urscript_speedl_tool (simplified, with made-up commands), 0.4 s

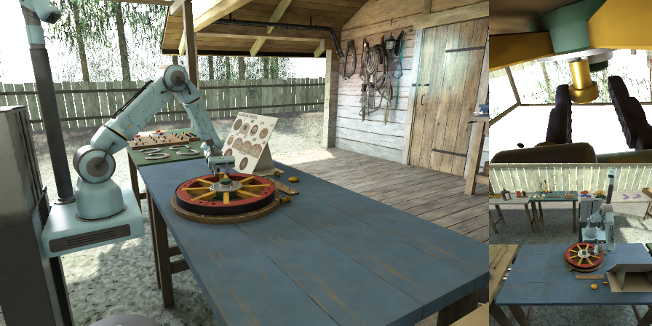R -111 321 1075, 18 36 -91, 98 1 19, 34. Base. Camera 413, -1 25 97, 100 3 0

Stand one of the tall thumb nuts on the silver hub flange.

speedl(in_tool([-0.001, -0.009, 0.001, 0.00, 0.34, 0.00]), a=5)
rq_move(134)
set_base([0.000, 0.000, 0.000])
